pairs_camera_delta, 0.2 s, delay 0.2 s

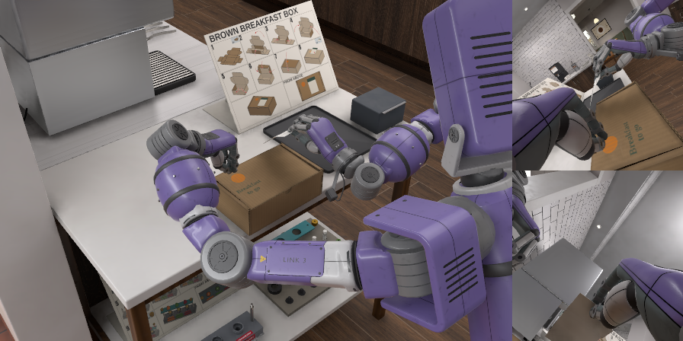R 94 -95 1368, -60 -20 77, -29 -85 -44, 0, tips 15 44 123, 21 53 125, 3 52 126, -11 44 118. L -60 -6 1321, 21 61 76, -62 69 -38, 0, tips 14 -42 123, 22 -51 126, 4 -50 125, -13 -51 122. Base. Camera 1783, -2 -80 -60

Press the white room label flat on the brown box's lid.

R: position x=-36 y=+36 z=-44 rotation rx=-0.2 ry=+0.2 rz=-0.9 thumb thumb_x=+6 thumb_y=+36 thumb_z=-22 index index_x=-2 index_y=-25 index_z=-14 middle middle_x=+2 middle_y=-15 middle_z=-9 ring ring_x=+0 ring_y=+0 ring_z=+0 | L: position x=+0 y=+0 z=+0 rotation rx=+0.1 ry=+0.0 rz=-0.1 thumb thumb_x=+1 thumb_y=-1 thumb_z=-1 index index_x=+0 index_y=+2 index_z=+0 middle middle_x=+0 middle_y=+0 middle_z=+0 ring ring_x=+0 ring_y=-1 ring_z=+0 | base forward=+0 left=+0 turn_left=+0.0
